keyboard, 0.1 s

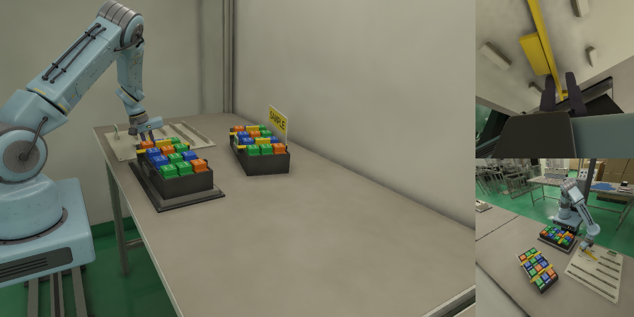R -330 418 1164, 21 98 4, 95 -22 21, 16. Base. Camera 441, 0 38 93, 100 -1 0

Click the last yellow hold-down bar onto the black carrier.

> a1 r5
